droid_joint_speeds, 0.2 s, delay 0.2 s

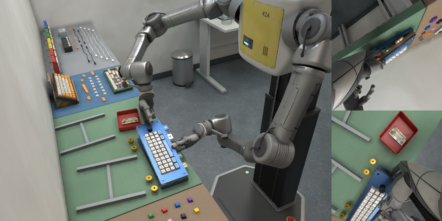R joints 52 54 -70 95 -100 61 -36, 552 -126 106, 9 80 -60, -6 -59 -80, 52, tips 11 4 133, 16 98 135, 7 47 80, -11 44 71. L joints 30 18 -98 86 -59 -93 -55, 492 12 116, 81 8 58, -58 16 80, 34, tips 29 -97 108, 34 -141 118, 6 -152 123, -23 -144 117. Torso joints 850. Base. Camera 825 830 854, -29 -77 -57, -92 39 -7

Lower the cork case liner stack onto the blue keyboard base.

[-0.02, -0.01, -0.01, -0.04, -0.01, -0.02, -0.03, 0.54, 0.000, 0.000, 0.000, 0.000, 0.000, 0.000, 0.000, 0.000, 0.000, 0.000, 0.000, 0.000, -0.20, -0.02, -0.12, 0.11, -0.20, -0.18, -0.10, 0.69, -0.005, 0.025, 0.028, 0.000, 0.000, 0.000, 0.000, 0.000, 0.000, 0.000, 0.000, 0.000, 0.000, 0.000, 0.000, 0.00]
